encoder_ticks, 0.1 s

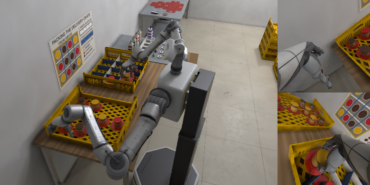R joints 87 84 -117 122 68 -15 20, 568 -316 891, 0 0 -100, 68 73 0, 51, tips 13 15 134, 25 81 135, 7 81 136, -11 47 60. L joints -5 80 15 128 62 -77 43, 506 522 1030, 0 0 -100, -99 -17 0, 104, tips 9 10 133, 25 -112 135, 6 -113 135, -11 -113 131. Torso joints 705. Base. Camera -248 1103 2032, 34 -70 -63, -89 -46 2
3037,3001,720,3434,2824,1876,2274,51,13,15,134,25,81,135,7,81,136,-11,47,60,1986,2953,2220,3499,2757,1175,2542,104,9,10,133,25,-112,135,6,-113,135,-11,-113,131,705,0,0,2048

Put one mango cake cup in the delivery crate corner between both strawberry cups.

3029,2998,724,3431,2815,1877,2281,36,14,28,132,25,75,135,7,75,133,-11,46,61,1986,2953,2220,3499,2757,1175,2542,104,9,10,133,25,-112,135,6,-113,135,-11,-113,131,705,0,0,2048
